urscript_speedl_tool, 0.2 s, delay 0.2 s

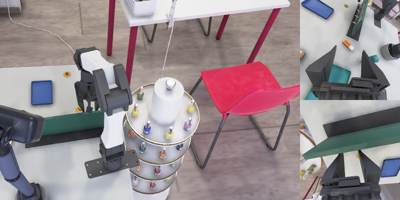R -80 1183 804, -1 99 -12, -97 -4 -25, 42. L -431 1145 688, 79 56 24, 40 -18 -90, 75. Camera 2046, 10 80 60, 99 -13 0

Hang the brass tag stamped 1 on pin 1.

speedl(in_tool([-0.010, 0.145, 0.007, 0.06, 0.02, -0.02]), a=5) # right
rq_move(113) # right
speedl(in_tool([0.000, 0.000, 0.000, 0.00, 0.00, 0.00]), a=5) # left
rq_move(0) # left
